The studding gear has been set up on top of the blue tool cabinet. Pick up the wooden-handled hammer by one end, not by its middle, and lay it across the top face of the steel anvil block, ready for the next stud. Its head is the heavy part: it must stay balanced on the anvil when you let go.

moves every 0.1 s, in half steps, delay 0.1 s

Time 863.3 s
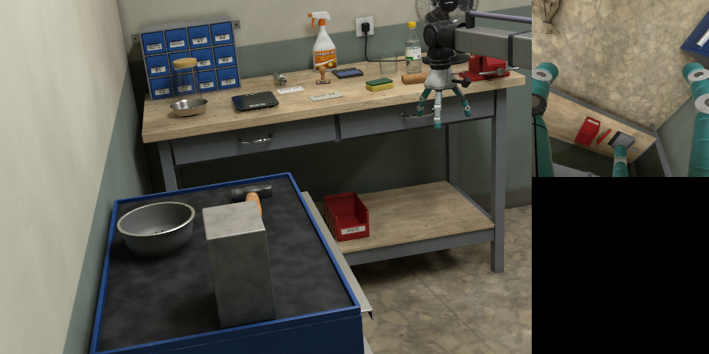C522 R614660737500600500401500486142t500418647i571541647m429541647e625599714

hold
R500494500
R500480500e500480500
R500462500e500466500
R500450500e500456500
R500448500e500454500
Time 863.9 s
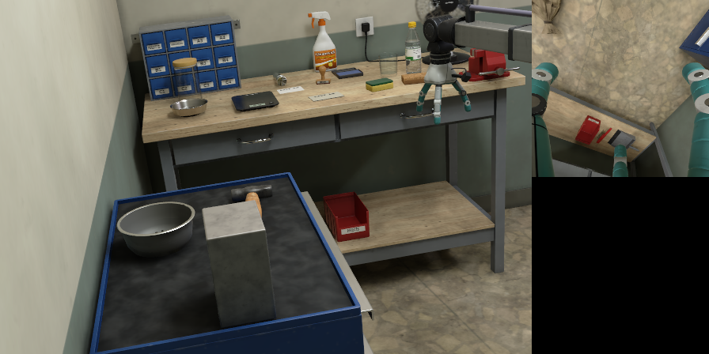C522 R614655737500600500401500486142t500418647i571541647m429541647e625595714

R500452500e500454500
R500464500e500464500
R500482500e500482500
hold
R500502500
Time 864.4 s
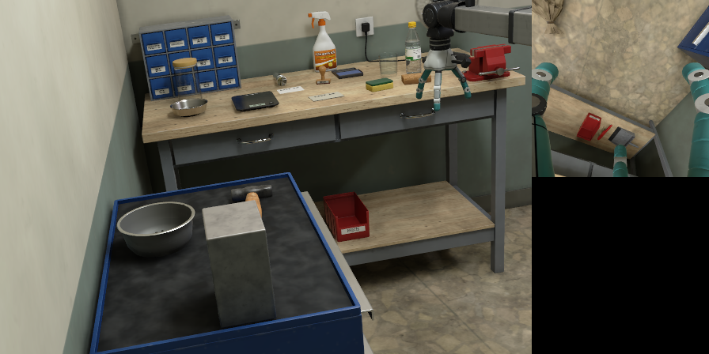C522 R614646737500600500401500486142t500418647i571541647m429541647e625585714

hold
hold
R489500491500502500500t500503500i497498500m503498500
R474500480500504500500t500507500i494497500m506497500
R456500467500504500500t500510500i492495500m508495500
R445500458500506500500t500511500i491495500m509495500
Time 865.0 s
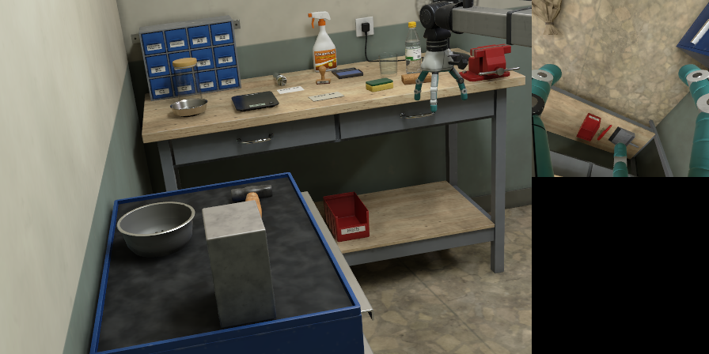C522 R610646734500600500401500487137t500423647i566538647m434538647e623585712

R429500452501508501500t500509500i491495500m509495500
R416500441501510501500t500507500i491495500m509495500
R412500434500512500500t500505500i491495500m509495500
R415500434500512500500t500505500i491495500m509495500
R412500440501512501500t500506500i491495500m509495500
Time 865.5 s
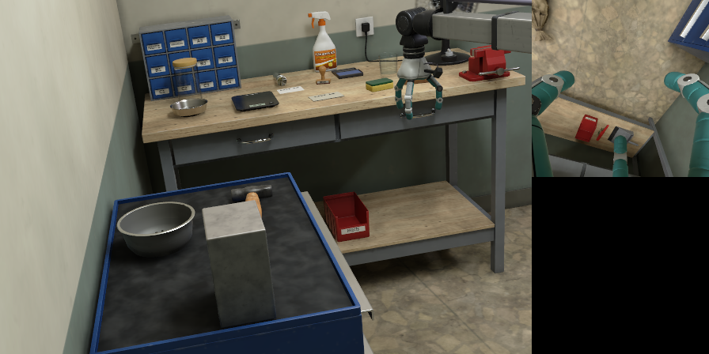C522 R590646719500600501400500496107t500436647i552530647m448530647e606585699

R411500438501510501500t500507500i491495500m509495500
R414500435500510500500t500508500i497498500m504498500
R412500431499512501500t500508500i496498500m504498500
R411500435500512503500t500504500i500500499m500500499
R412500440501510501500t500504499i488493498m512493498
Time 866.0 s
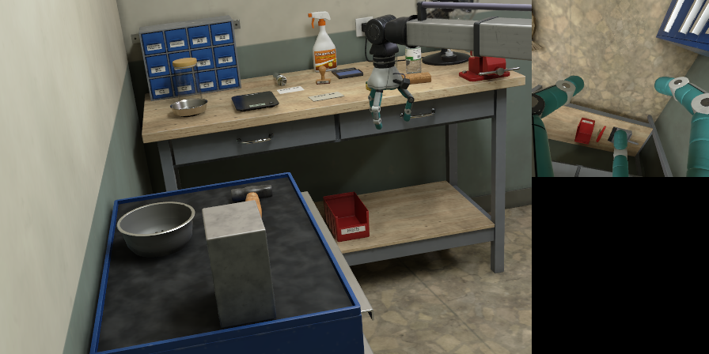C522 R566646701500600502400499507087t500447647i544525647m456525647e585585684

R415500437500510500500t500497500i499499500m501499500
R415500434500512500500t500500499
R412500437501512501500t500501500i503501501m497501501
R411500438501510501500t500504500i502501500m498501500
R409500437500510503500
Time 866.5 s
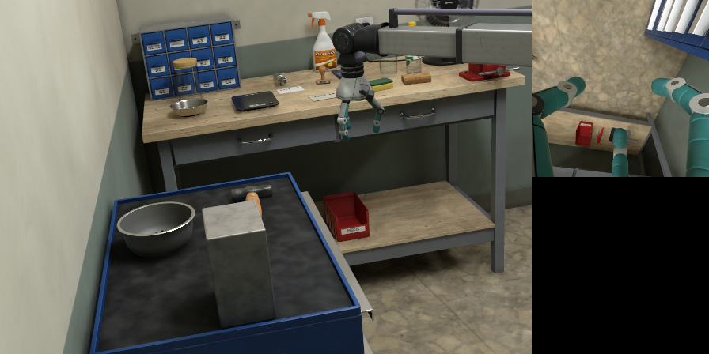C522 R543646684500600503401499517082t500449646i541524647m459524647e565585668

R412500431499510501500t500502500
R416500435500512500500
R412500440501512501500
R412500440501510501500
R415500434500510500500
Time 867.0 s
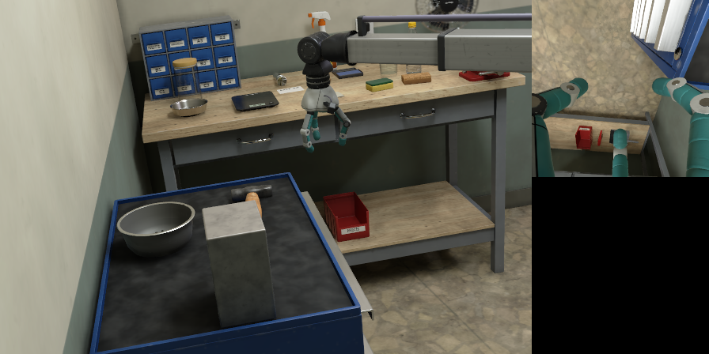C522 R519646667499600504404498527081t500451646i542524647m458524647e543585653

R415500434500512500500
R414500438501512501500
R412500440501510501500
R416500435500510500500
R415500434500510500500
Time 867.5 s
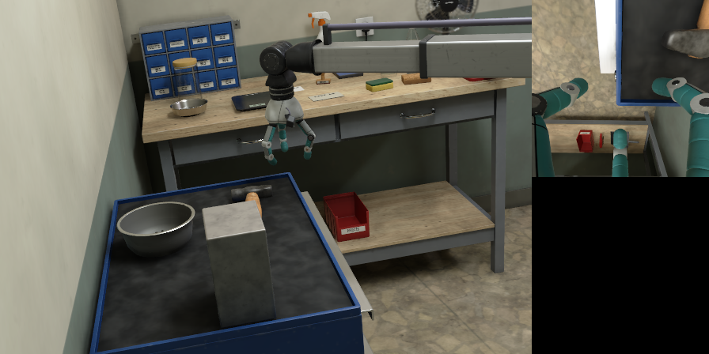C522 R496646650500600505407498537081t500451646i542524647m458524647e521585638

R414500438501512501500
R424500447501510501500
R438500451499508501500
R455500463499506501500
R467500476
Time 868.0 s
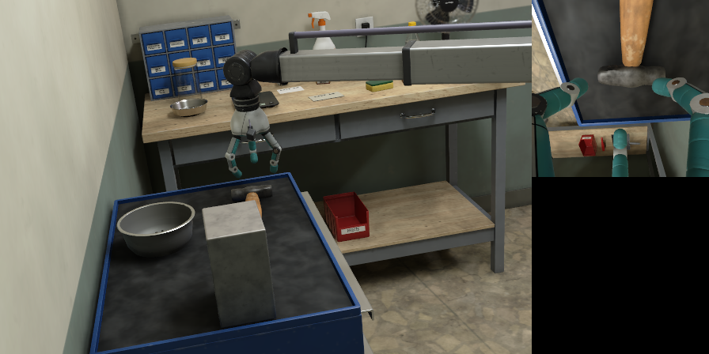C522 R477646635500600505411498545081t500451646i542524647m458524647e501585625

R485500489500502500500
hold
hold
hold
R500500492
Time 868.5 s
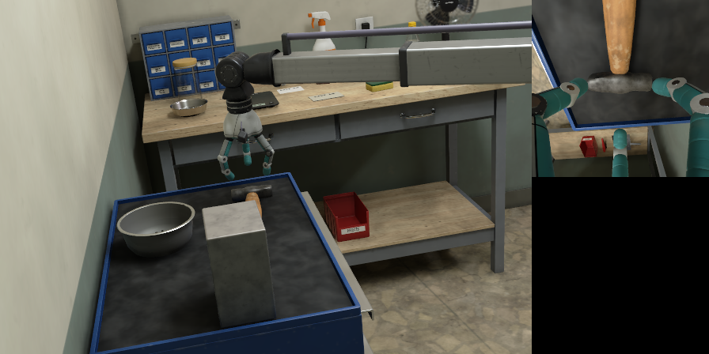C522 R474646633500600505411498546081t500451646i542524647m458524647e497585622

R499500487501498501500
R499500490
hold
hold
hold
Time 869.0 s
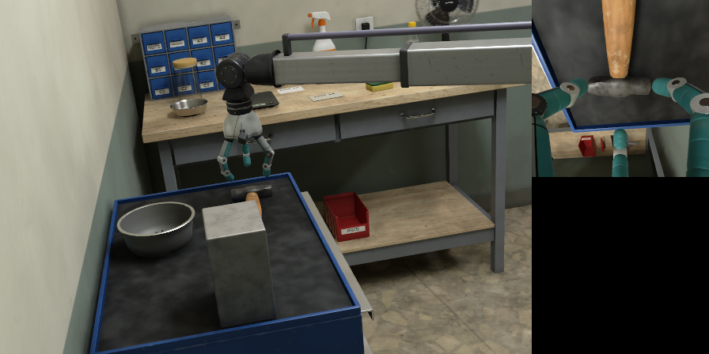C522 R474646631499600505411497545081t500451646i542524647m458524647e498585620

R501510499e500510500
R501526501e500528500
R500544500e499540501
R500554500e499544501
R500556500e499546501
R500554500e499544501
